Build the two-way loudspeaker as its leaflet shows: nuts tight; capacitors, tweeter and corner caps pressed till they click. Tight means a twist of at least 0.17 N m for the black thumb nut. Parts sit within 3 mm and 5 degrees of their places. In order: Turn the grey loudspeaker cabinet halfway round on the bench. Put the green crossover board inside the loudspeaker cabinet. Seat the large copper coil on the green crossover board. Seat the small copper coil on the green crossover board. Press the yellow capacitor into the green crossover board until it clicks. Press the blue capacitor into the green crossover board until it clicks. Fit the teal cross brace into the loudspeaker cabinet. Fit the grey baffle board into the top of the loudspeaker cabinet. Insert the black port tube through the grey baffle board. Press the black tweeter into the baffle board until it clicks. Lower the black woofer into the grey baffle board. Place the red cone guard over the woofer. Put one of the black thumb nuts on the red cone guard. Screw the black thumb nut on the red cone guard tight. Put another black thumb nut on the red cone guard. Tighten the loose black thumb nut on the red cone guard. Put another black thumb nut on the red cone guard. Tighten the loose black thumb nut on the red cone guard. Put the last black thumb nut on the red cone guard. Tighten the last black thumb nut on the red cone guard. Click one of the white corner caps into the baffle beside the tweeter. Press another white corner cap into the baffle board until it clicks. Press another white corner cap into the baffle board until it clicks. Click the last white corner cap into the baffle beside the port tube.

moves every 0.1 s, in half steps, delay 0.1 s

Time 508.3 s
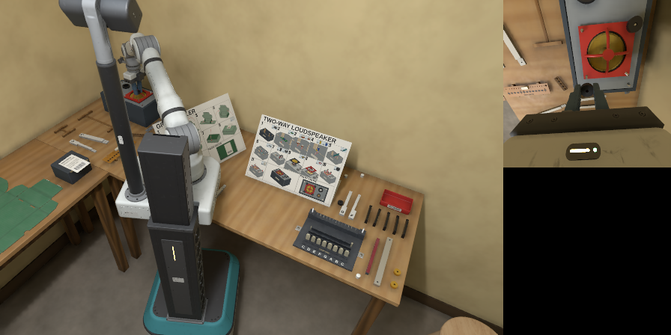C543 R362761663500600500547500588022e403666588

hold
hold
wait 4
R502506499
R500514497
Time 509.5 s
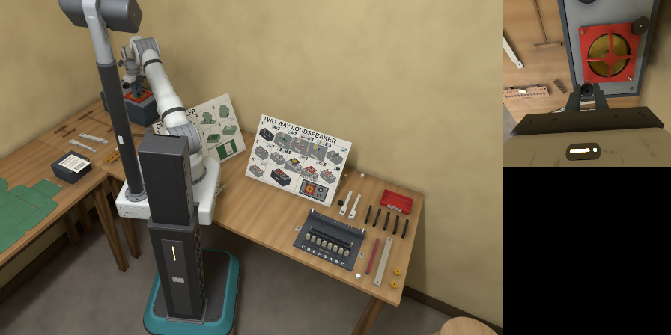C543 R361767663500600500547500588022e402668590

R500518500
R500516500
R502510499
hold
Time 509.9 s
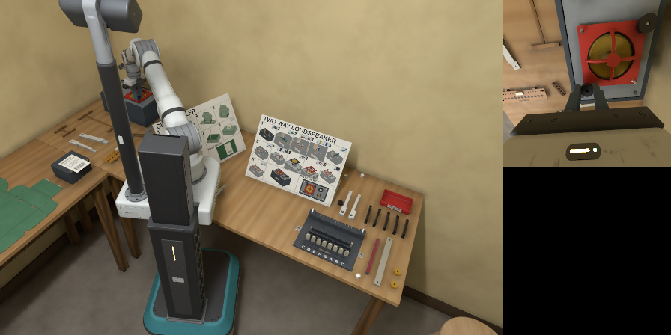C543 R361770663500600500547500588022e401670590

hold
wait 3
R500506500
R500514500
R500514500
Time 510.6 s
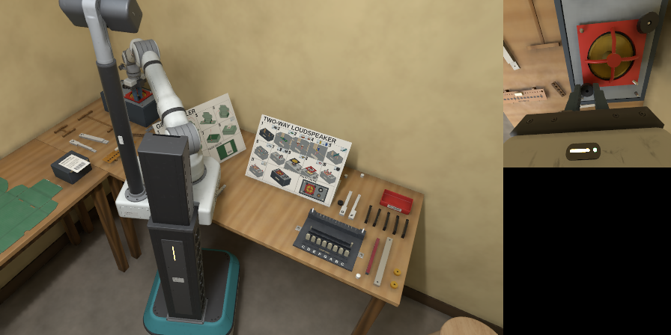C543 R361771663500600500547500588022e401671591

R500508500
hold
R502502499500508500500
R502502499500546500500
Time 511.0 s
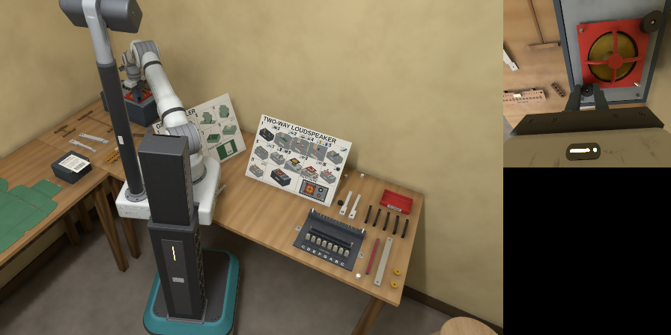C543 R361772663500600500549500587022e401671591

R502502499499588498500
R502502499499612498500
R502502499499618498500
R502502499499620498500
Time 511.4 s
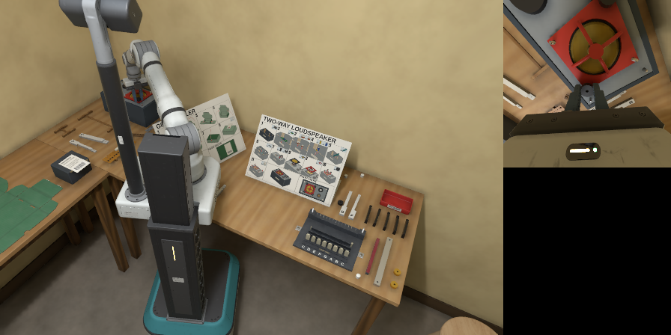C543 R361772663499600500594501535022e401671591

R502502499499620498500
R502502499499618498500
R502502499499618498500
R502502499499618498500
